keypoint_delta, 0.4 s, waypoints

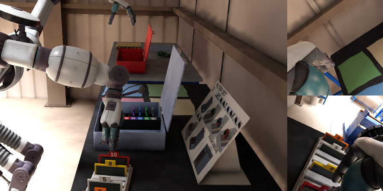R -94 571 1053, 0 100 -3, -21 -3 -98, 2, tips 22 42 153, 24 75 155, 9 54 93. L -129 254 2050, 0 100 0, -100 0 -3, 119, tips 21 13 152, 30 -130 154, 6 -130 154. Base. Camera 1535, 1 34 94, 100 -3 0

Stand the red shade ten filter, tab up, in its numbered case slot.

R500503500499499496501499505t500500500i500500500m500500500 L500500500499499500499499500 B500500500
